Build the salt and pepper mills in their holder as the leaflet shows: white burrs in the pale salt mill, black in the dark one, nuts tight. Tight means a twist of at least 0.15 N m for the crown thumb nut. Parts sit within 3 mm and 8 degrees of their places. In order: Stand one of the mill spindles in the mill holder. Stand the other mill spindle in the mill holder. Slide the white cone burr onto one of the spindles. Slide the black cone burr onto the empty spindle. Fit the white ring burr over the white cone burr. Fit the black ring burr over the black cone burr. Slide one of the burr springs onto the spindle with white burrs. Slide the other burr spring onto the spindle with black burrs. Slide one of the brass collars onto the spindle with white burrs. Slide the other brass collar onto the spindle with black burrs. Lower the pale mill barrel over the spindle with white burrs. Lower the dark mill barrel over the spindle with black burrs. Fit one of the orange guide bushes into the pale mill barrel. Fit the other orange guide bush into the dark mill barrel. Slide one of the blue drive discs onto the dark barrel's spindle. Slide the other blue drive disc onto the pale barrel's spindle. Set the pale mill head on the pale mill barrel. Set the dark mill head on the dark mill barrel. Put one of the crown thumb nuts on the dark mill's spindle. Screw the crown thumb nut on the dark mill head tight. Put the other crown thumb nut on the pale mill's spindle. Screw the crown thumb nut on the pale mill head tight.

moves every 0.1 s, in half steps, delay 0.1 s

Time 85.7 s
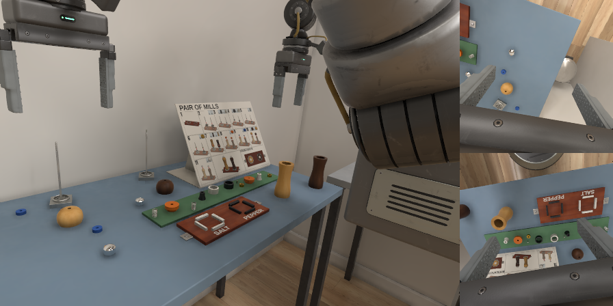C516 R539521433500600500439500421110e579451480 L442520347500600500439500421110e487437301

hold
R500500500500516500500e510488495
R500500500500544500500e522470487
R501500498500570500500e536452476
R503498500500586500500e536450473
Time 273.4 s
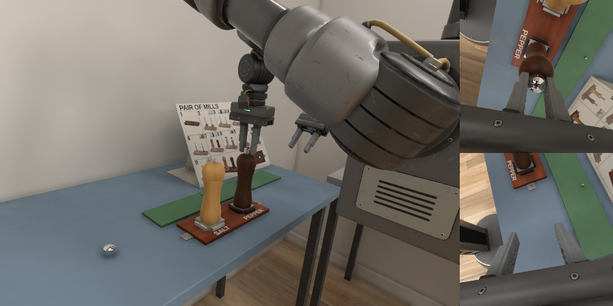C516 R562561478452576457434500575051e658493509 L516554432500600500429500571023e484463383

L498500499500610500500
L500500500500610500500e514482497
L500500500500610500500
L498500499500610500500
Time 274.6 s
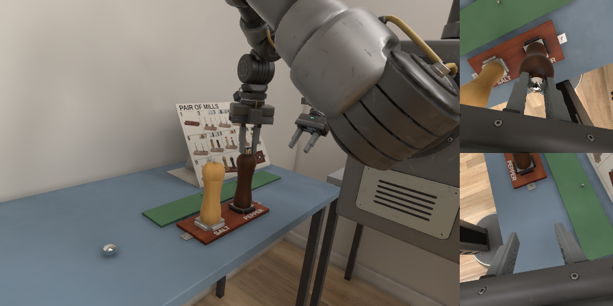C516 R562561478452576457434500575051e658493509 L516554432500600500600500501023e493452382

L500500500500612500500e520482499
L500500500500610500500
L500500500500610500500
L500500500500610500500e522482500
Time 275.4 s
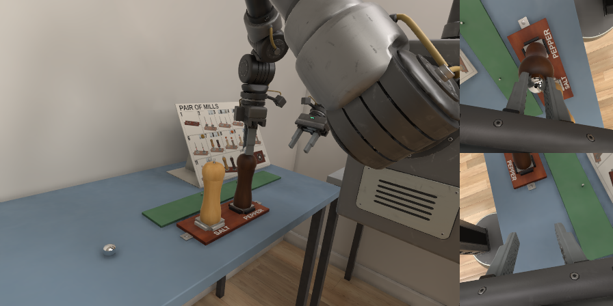C516 R562561478452576457434500575051e657493509 L516555432500600500500500400023e499447382

L498500499500610500500
L498500499500602500500
L500500500500566500500
hold
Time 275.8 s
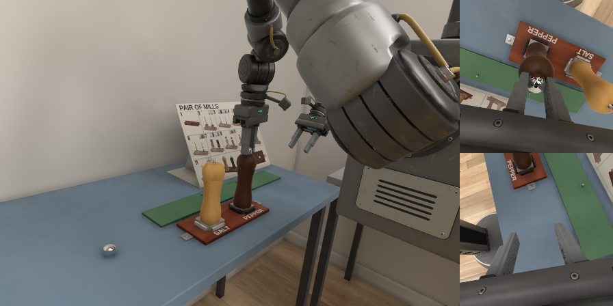C516 R562561478452576457434500575051e658493509 L516555432500600500438500421023e502446382

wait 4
L498502499
hold
hold
L500502500500496500515
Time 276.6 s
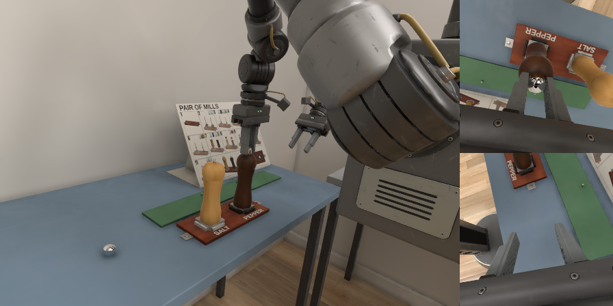C516 R562561478452576457434500575051e658493509 L516555432500600500437500422023e502446382

L500502500500490500511e504498501
L500502500500480500500
L498500499500464500500
L500500500500434500500
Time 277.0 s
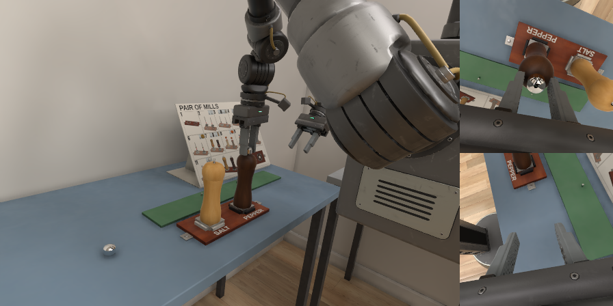C516 R562561478452576457434500575051e658493509 L516555432500600500449500414034e501446382

L500500500500408500500
L500500500500394500500
L500500500500388500500e481512499
L498500499500390500500
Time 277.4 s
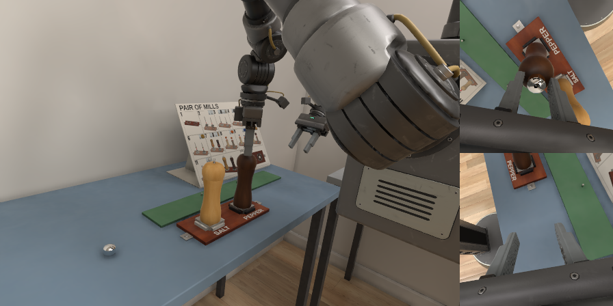C516 R562561478452576457434500575051e658493509 L515555433500600500518500402034e497449382

L501500498500392500500
L501500498500390500500
L500500500500390500500e484514501
L500500500500390500500
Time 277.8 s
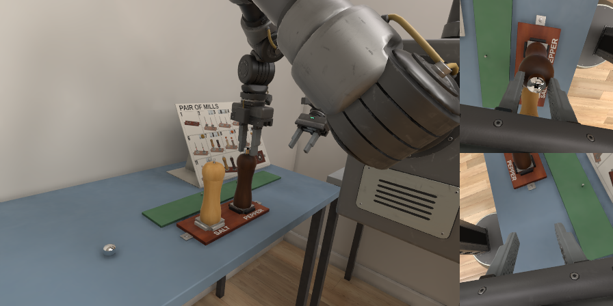C516 R562561478452576457434500575051e658493509 L515555432500600500582500443034e493452382

L500500500499390502500
L500500500500390500500
L500500500500390500500e487516501
L498500499500390500500
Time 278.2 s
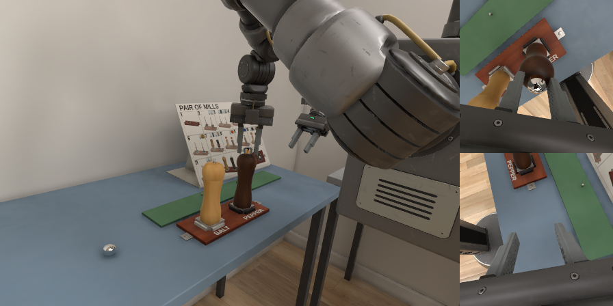C516 R562561478452576457434500575051e657493509 L515555433500600500599500517034e490456382

L500500500500390500500
L500500500500390500500
L501500498498388499500e491514503
L498500499498390499500
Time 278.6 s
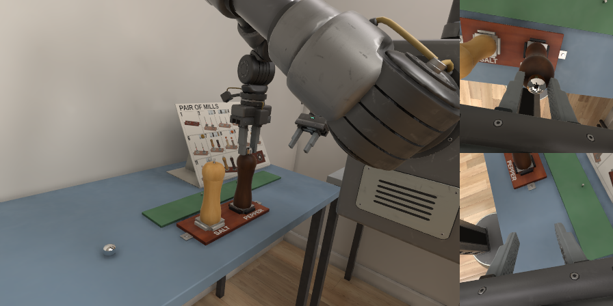C516 R562561478452576457434500575051e658493509 L515555432500600500557500582034e487459383

L500500500499392502500
L500500500499390502500
L500500500500390500500
L498500499500390500500e490514500
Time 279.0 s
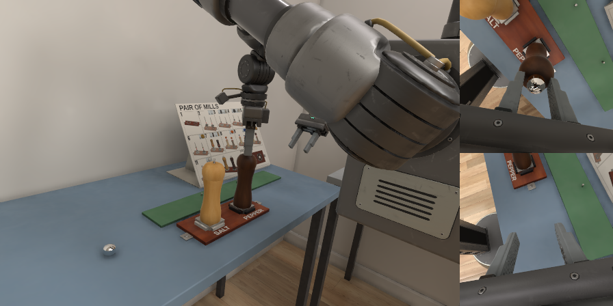C516 R562561478452576457434500575051e658493509 L515555433500600500483500598034e484463383

L501500498500390500500
L501500498500392500500
L501500498500392500500
L500500500500390500500e501502503
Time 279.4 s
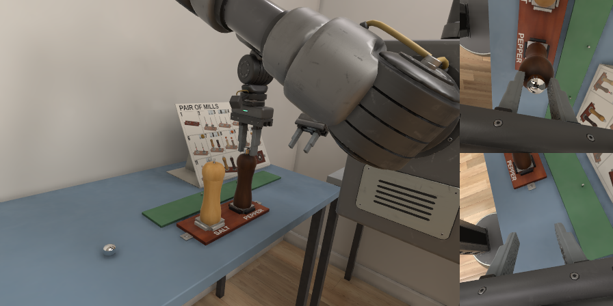C516 R562561478452576457434500575051e658493509 L515555432500600500418500557034e482467384

L500500500498390499500e507490500
L500500500498390499500
L501500498500396500500
L500500500500434500500
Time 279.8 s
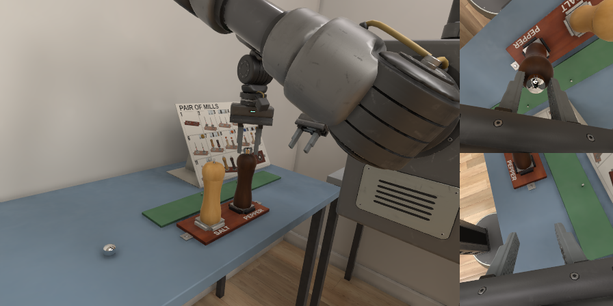C516 R562561478452576457434500575051e658493509 L516555432500600500401500485034e482467384

L498500499500474500500
L500500500500496500500
hold
hold
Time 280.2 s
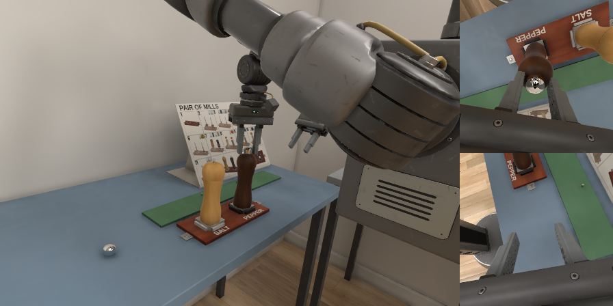C516 R562561478452576457434500575051e658493509 L516555432500600500404500473034e482468384

hold
L498500499500504500466
L498500499500510500500
L500498500500522500500e506490499
L500498500500536500500
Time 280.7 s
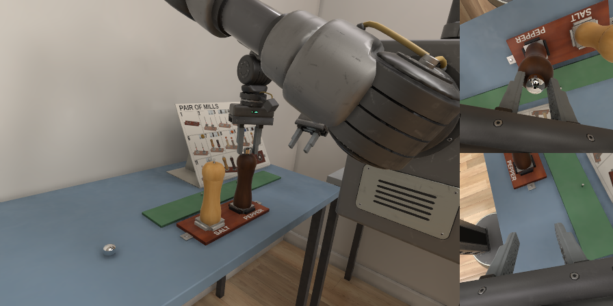C516 R562561478452576457434500575051e658493509 L515555432500600500403500478023e482467384

L500498500500566500500
L500498500500592500500
L501498498500608500500e512478496
L501498498500610500500
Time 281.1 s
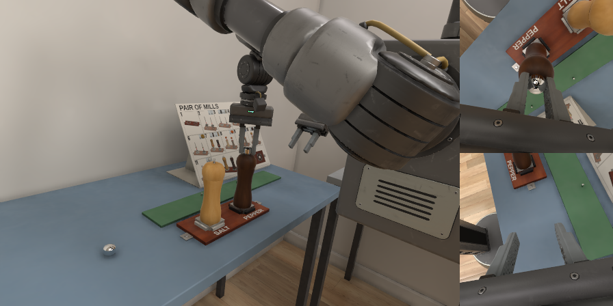C516 R562561478452576457434500575051e658493509 L515555433500600500404500529022e484465384

L501498498500610500500
L500498500500612500500
L498498499500612500500e512480496
L498498499500608500500
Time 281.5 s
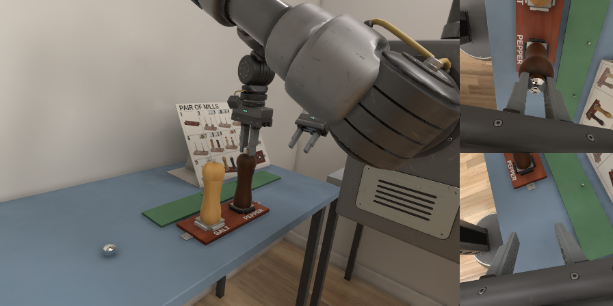C516 R562561478452576457434500575051e658493509 L516555433499600500453500588022e486461383

L501498498500608500500e513478495
L501498498500610500500
L500498500500610500500
L498498499500608500500e516480499
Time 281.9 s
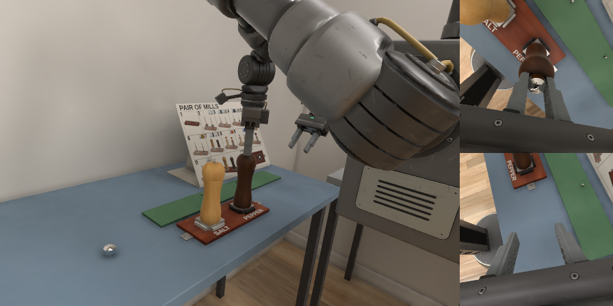C516 R562561478452576457434500575051e658493509 L516555432500600500529500596022e488458382

L498498499500610500500
L499498497500612500500
L501498498500610500500
L500498500500610500500e522480500
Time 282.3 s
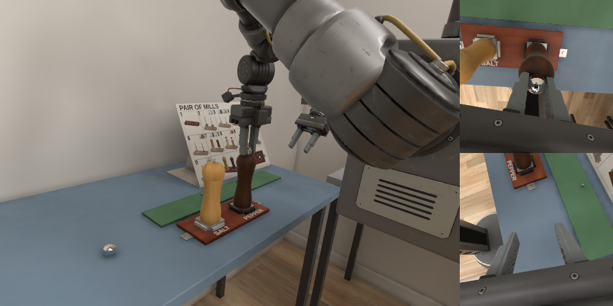C516 R562561478452576457434500575051e657493509 L515555432500600500588500547022e491454382

L500498500500608500500
L501498498500610500500
L501498498500610500500
L498498499500610500500e523482499
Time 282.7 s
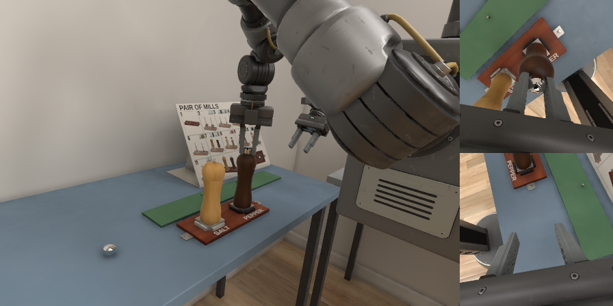C516 R562561478452576457434500575051e657493509 L516555432500600500596500471022e495451382

L498498499500610500500
L499498497500610500500
L501498498500610500500
L500498500500610500500e506496502
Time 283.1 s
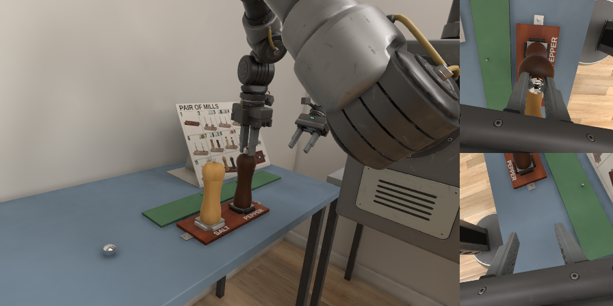C516 R562561478452576457434500575051e658493509 L516555432500600500547500412022e499448382

L500498500500610500500
L500498500500610500500e496504499
L500498500500610500500
L500498500500602500500
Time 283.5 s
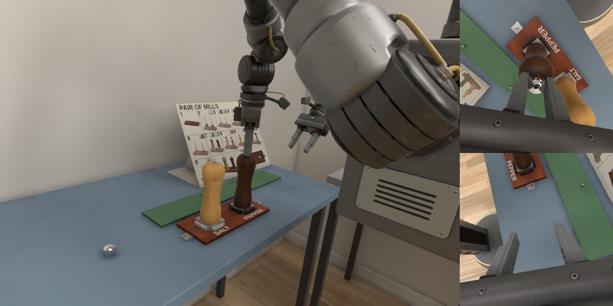C516 R562561478452576457434500575051e658493509 L516555432500600500471500404022e499448382

L498498499500566500500
L501498498500526500500
hold
hold
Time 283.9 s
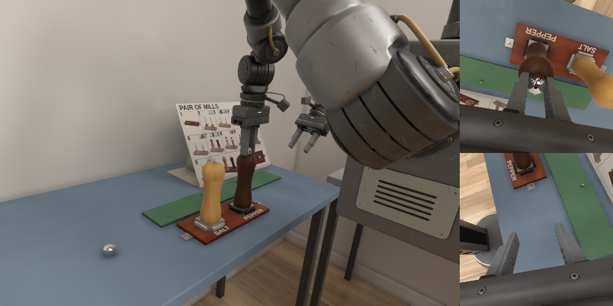C516 R562561478452576457434500575051e658493509 L516555432500600500437500423022e500447382

hold
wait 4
L501496498500496500514
L501496498500490500512
L500496500500480500500
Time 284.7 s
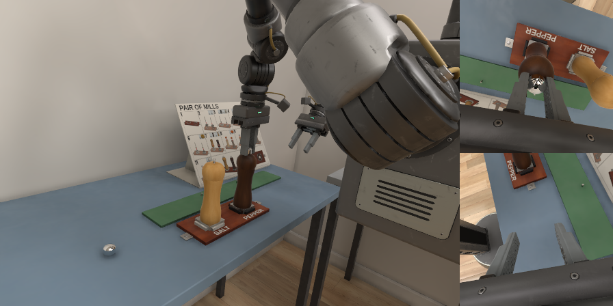C516 R562561478452576457434500575051e658493509 L516555432500600500439500421022e500447382

L500498500500464500500
L501498498500434500500
L501498498500406500500
L498500499500394500500
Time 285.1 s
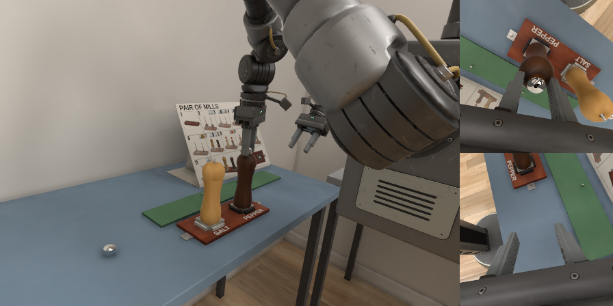C516 R562561478452576457434500575051e658493509 L516555432500600500479500402034e497449382

L498500499500392500500
L500500500500390500500e484512501
L500500500500390500500
L500500500500390500500
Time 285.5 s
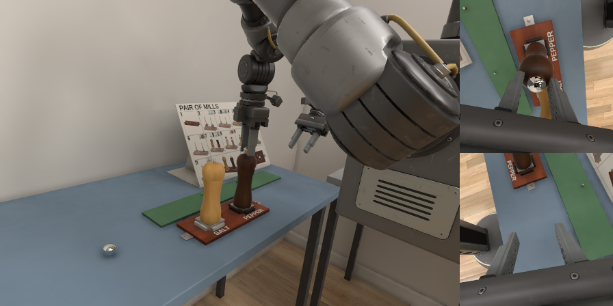C516 R562561478452576457434500575051e657493509 L515555432500600500554500416034e494452382

L501500498500392500500
L500500500500390500500e487514501
L500500500500390500500
L500500500500392500500
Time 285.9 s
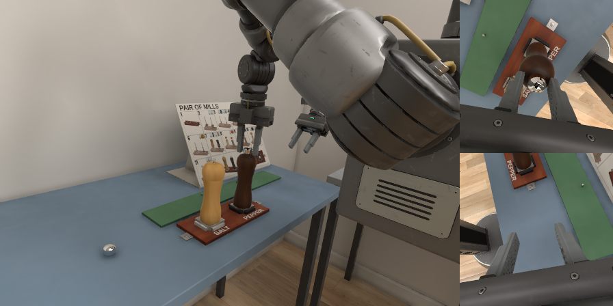C516 R562561478452576457434500575051e657493509 L515555432500600500598500478034e490455382

L501500498500392500500
L498500499500390500500
L498500499500390500500e491514503
L500500500498390499500
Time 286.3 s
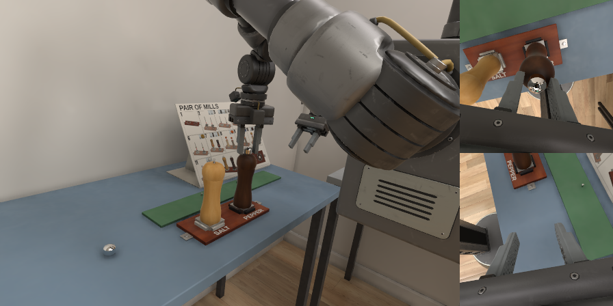C516 R562561478452576457434500575051e658493509 L515555432500600500585500553034e487459382

L503500499498390499500
L501500498500390500500
L498500499499390502500e493512503
L498500499499390502500
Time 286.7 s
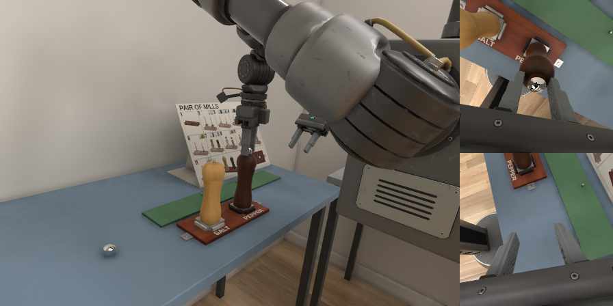C516 R562561478452576457434500575051e658493509 L515555432500600500522500598034e484463383

L502500501500390500500
L502500501500390500500
L500500500500390500500e492514502
L498500499500390500500e497506501
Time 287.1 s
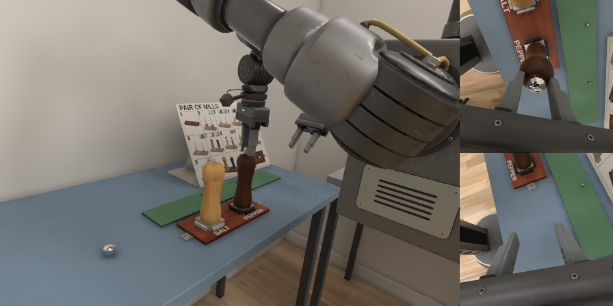C516 R562561478452576457434500575051e658493509 L516555432500600500447500585034e483466384

L501500498500390500500e503494499
L501500498498392499500
L500498500500390500500e498508503
L500500500500390500500
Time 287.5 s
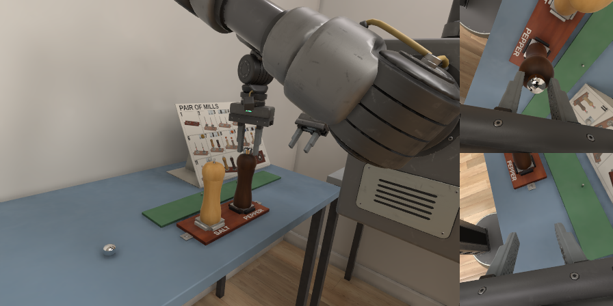C516 R562561478452576457434500575051e657493509 L516555432500600500403500523034e482467384

L500500500500396500500e503496499
L498500499500434500500
L500498500500474500500e507486497
L501500498
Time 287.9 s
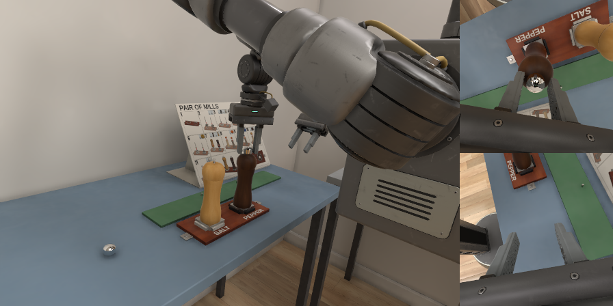C516 R562561478452576457434500575051e657493509 L516555432500600500403500474034e483466384

hold
hold
hold
hold
L500500500
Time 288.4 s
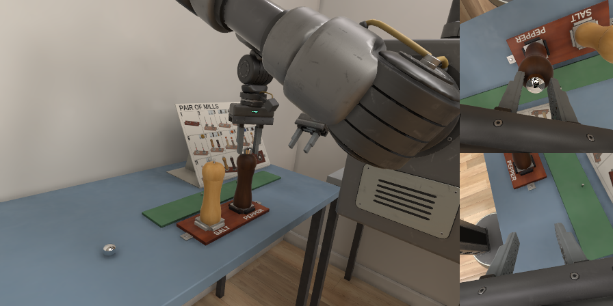C516 R562561478452576457434500575051e657493509 L515555432500600500403500474034e483466384

L500502500
hold
hold
hold
L500498500500504500466
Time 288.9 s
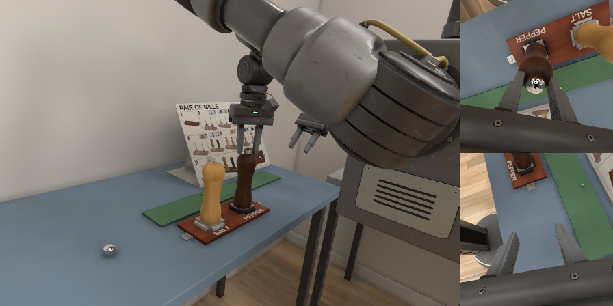C516 R562561478452576457434500575051e657493509 L515555432500600500403500474034e483466384

L500500500500510500500
L500500500500520500500
L500500500500536500500
L500500500500568500500
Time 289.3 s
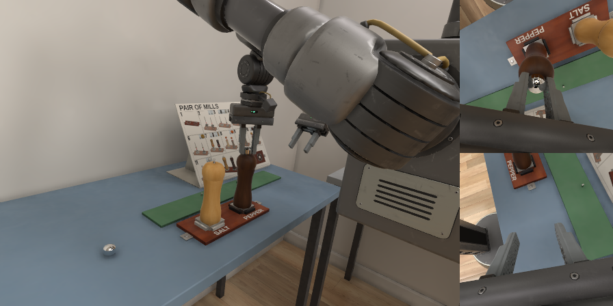C516 R562561478452576457434500575051e657493509 L516555432500600500401500488022e483465384

L500500500500596500500
L498500499500610500500e512480496
L498500499500614500500
L498500499500614500500
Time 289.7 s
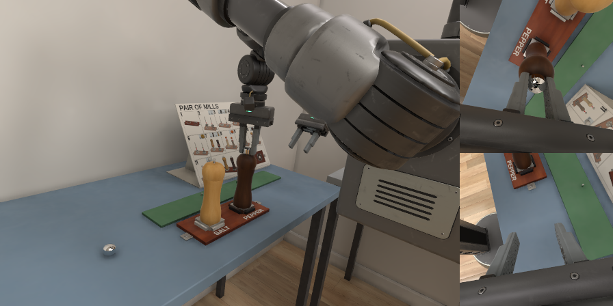C516 R562561478452576457434500575051e657493509 L516555432500600500418500558022e485462383

L500500500500614500500e514480497
L500500500500612500500
L500500500500614500500
L500500500500614500500e514480497
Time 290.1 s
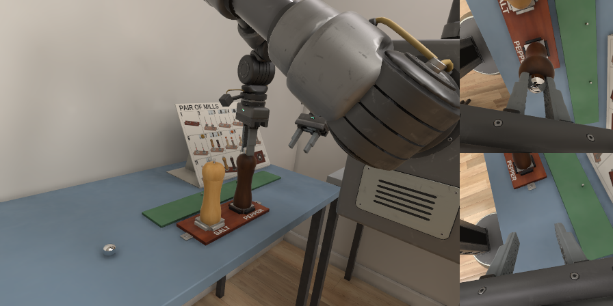C516 R562561478452576457434500575051e658493509 L516555432500600500485500599022e488459383

L498500499500614500500
L498500499500612500500
L500500500500614500500e517480497
L500500500500614500500
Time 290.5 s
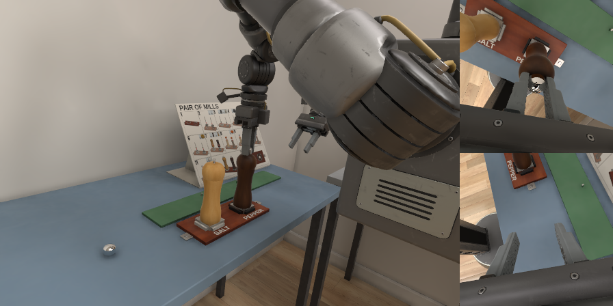C516 R562561478452576457434500575051e657493509 L516555432500600500562500579022e491455382

L500500500500614500500
L500500500500614500500e518482498
L500500500500614500500
L500500500500614500500
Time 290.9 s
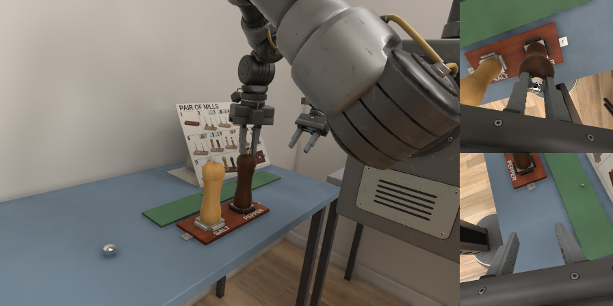C516 R562561478452576457434500575051e657493509 L516555432500600500600500510022e495451382

L500500500500614500500e520482499
L498500499501614498500
L500500500501614498500
L500500500500614500500e507494500
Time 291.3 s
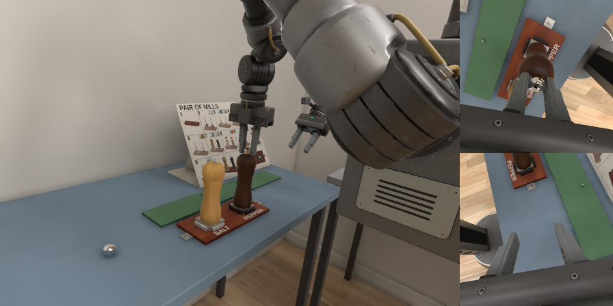C516 R562561478452576457434500575051e657493509 L516555432500600500575500434022e498448382

L500500500500614500500
L500500500500612500500
L500500500500612500500e500502500
L500500500500616500500
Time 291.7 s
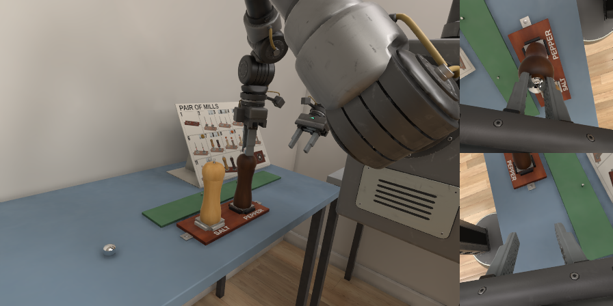C516 R562561478452576457434500575051e657493509 L516555432500600500505500400022e499447382

L500500500500610500500
L498500499500586500500
L501500498500556500500
L500500500500528500500
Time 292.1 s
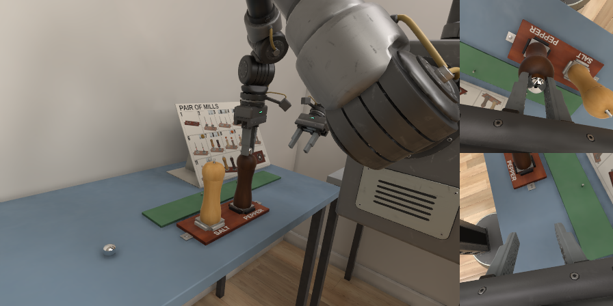C516 R562561478452576457434500575051e658493509 L516555432500600500447500415023e501446382

hold
L498500499
hold
hold
